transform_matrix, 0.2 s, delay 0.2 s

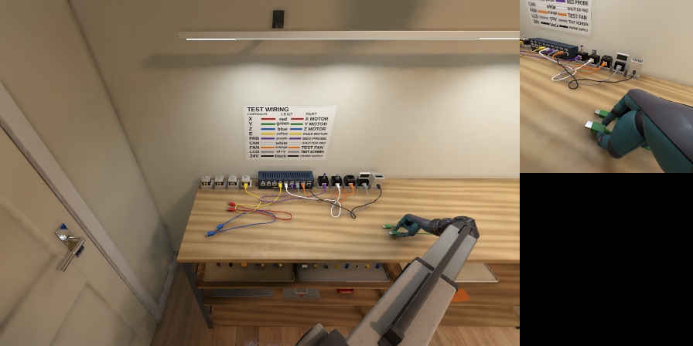R 434 -598 881, 13 48 -87, 97 -26 1, 0, tips 15 35 121, 16 62 122, 7 32 72, -8 28 66, -17 31 58. Base. Camera 34 143 1704, 74 -23 -64, -30 -95 0
matrix: 0.222 0.966 0.134 0.434 0.839 -0.260 0.478 -0.598 0.496 0.006 -0.868 0.881; gripper: 0.000; thumb: 0.015 0.035 0.121; index: 0.016 0.062 0.122; middle: 0.007 0.032 0.072; ring: -0.008 0.028 0.066; little: -0.017 0.031 0.058
base: 0.000 0.000 0.000

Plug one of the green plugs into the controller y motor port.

matrix: 0.222 0.966 0.135 0.434 0.839 -0.260 0.479 -0.598 0.497 0.007 -0.868 0.906; gripper: 0.001; thumb: 0.016 0.042 0.119; index: 0.017 0.055 0.121; ring: -0.008 0.028 0.065; little: -0.016 0.031 0.058
